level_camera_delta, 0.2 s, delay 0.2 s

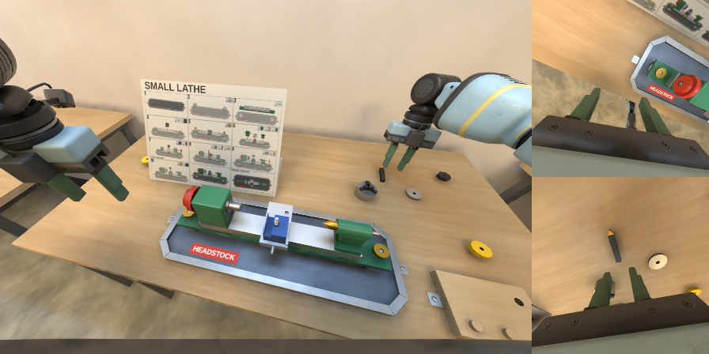R 391 371 407, -10 97 -23, 94 1 -35, 31. L -297 250 199, 0 100 1, 100 0 1, 69. Base. Head 0 46. Camera 442, 0 72 69, 100 0 0

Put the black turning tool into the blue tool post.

R497547500500500500500 L500500500 B500500500
